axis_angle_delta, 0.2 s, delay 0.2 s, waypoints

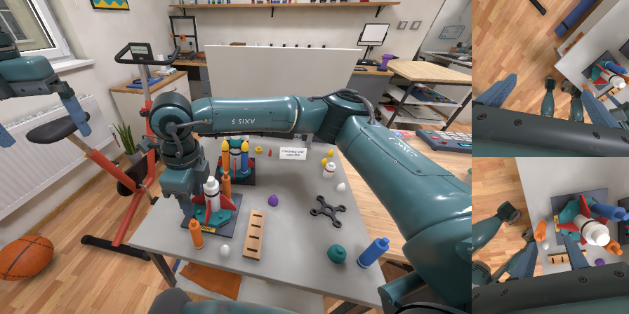R 391 -11 161, 1 0 -100, 90 -44 1, 46. L 487 218 324, 0 0 -100, 0 -100 0, 110. Base. Camera 112 -26 492, 75 -24 -62, -30 -95 0

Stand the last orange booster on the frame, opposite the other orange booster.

right position: -2.0 0.8 -1.5; rotation: 0.02 0.07 1.00 3.6
left position: 0.0 0.0 0.0
base: 0.0 0.0 0.0
